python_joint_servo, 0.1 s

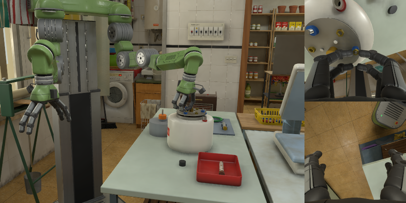R joints 23 1 70 44 65 -155 -70, 511 -379 206, 0 -1 -100, -38 92 -1, 126, tips 19 -86 139, 18 86 140, -18 86 139, -18 -86 139. L joints 3 26 60 15 125 144 -138, 585 218 188, -19 -4 -98, 20 -98 0, 10, tips 19 14 130, 18 -12 131, -18 -11 130, -18 12 131. Torso joints 762. Base. Camera 1479 -674 503, -76 61 -21, 62 78 1
right.servo_j([0.397, 0.013, 1.228, 0.777, 1.142, -2.699, -1.214])
right.gripper.move(0.126)
right.move_thumb(0.019, -0.086, 0.139)
right.move_index(0.018, 0.086, 0.140)
right.move_middle(-0.018, 0.086, 0.139)
right.move_ring(-0.018, -0.086, 0.139)
left.servo_j([0.055, 0.449, 1.040, 0.256, 2.176, 2.512, -2.409])
left.gripper.move(0.010)
left.move_thumb(0.019, 0.014, 0.130)
left.move_index(0.018, -0.012, 0.131)
left.move_middle(-0.018, -0.011, 0.130)
left.move_ring(-0.018, 0.012, 0.131)
torso.move(0.762)
base.move(0.000, 0.000, 0.000)

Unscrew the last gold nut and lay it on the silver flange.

right.servo_j([0.397, 0.014, 1.227, 0.776, 1.142, -2.699, -1.214])
right.move_index(0.018, 0.086, 0.139)
left.servo_j([0.055, 0.449, 1.039, 0.257, 2.176, 2.512, -2.408])
left.gripper.move(0.011)
left.move_thumb(0.019, 0.016, 0.130)
left.move_index(0.018, -0.012, 0.130)
left.move_middle(-0.018, -0.006, 0.130)
left.move_ring(-0.018, 0.007, 0.131)
